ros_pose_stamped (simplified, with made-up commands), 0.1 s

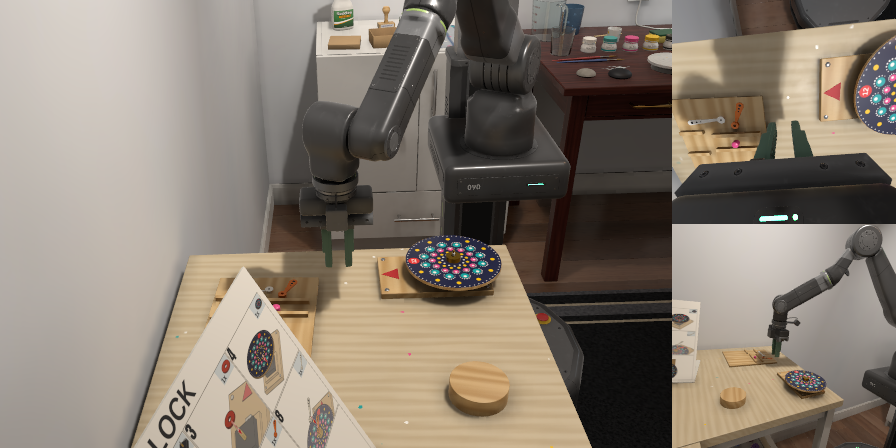R 504 -366 72, 0 1 -100, 0 100 1, 21. Camera 1432 -363 686, -86 -1 -51, 1 100 -3
pose: {position: {x: 0.5042, y: -0.3663, z: 0.0715}, orientation: {x: -0.001, y: -1.000, z: -0.004, w: 0.001}}
gripper: {position: 0.0205}

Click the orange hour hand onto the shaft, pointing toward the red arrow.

pose: {position: {x: 0.5147, y: -0.4245, z: 0.0618}, orientation: {x: -0.012, y: -1.000, z: -0.001, w: 0.001}}
